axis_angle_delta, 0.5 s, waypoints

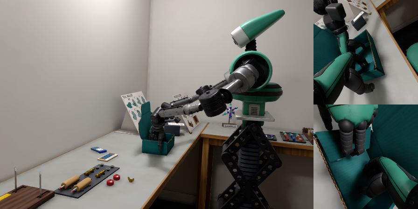R 482 21 824, -23 -18 -96, 83 48 -29, 41, tips 15 18 124, 24 74 125, 6 75 125, -10 40 66, -21 39 60. L 450 150 854, 1 -6 -100, -18 98 -6, 59, tips 15 -10 124, 23 -84 126, 6 -85 125, -10 -40 66, -22 -39 60. Base. Camera 128 1681 1292, 22 -97 -14, -97 -23 5

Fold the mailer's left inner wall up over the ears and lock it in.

right position: -0.5 -0.4 -1.7; rotation: -0.72 0.70 0.02 2.5; gripper: 5.4; thumb: 0.0 0.0 0.0; index: 0.3 2.4 0.1; middle: 0.0 0.1 0.0; little: 0.0 0.0 0.0
left position: 0.4 -0.5 -0.4; rotation: -0.44 -0.72 -0.54 3.3; gripper: 5.1; thumb: 0.0 -0.5 0.0; index: 0.0 0.3 0.0; middle: 0.0 0.0 0.0; ring: 0.0 0.1 0.0; little: 0.1 0.1 -0.1
base: 0.0 0.0 0.0
